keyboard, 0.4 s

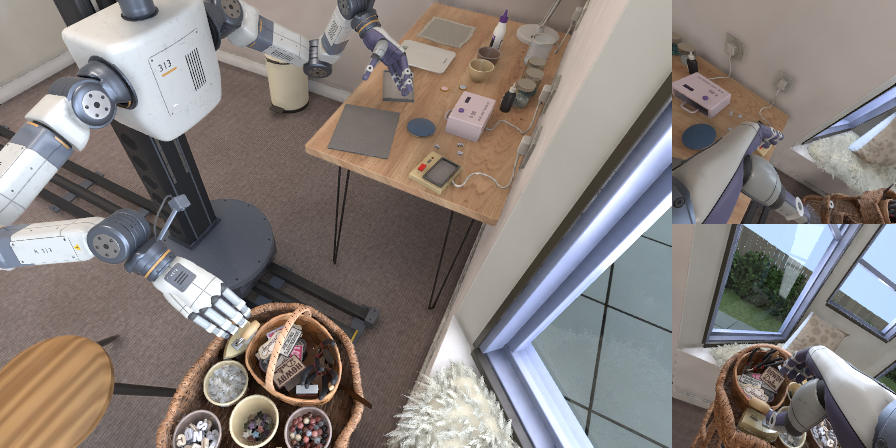R -189 668 324, 35 94 -4, 77 -31 -56, 56, tips 14 11 124, 21 82 125, 4 82 125, -12 83 122, -27 85 109. L 130 569 887, -12 49 -86, -95 -32 -5, 96, tips 15 12 123, 21 -106 124, 4 -106 125, -13 -107 122, -28 -104 102. Base. Camera 1591, 0 79 61, 100 0 0

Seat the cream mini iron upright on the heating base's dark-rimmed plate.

R> d1 f9 s1 x6 thumb 1 6 1 index 0 -5 0 middle 0 -5 0 ring 0 -5 0 little 0 -5 0
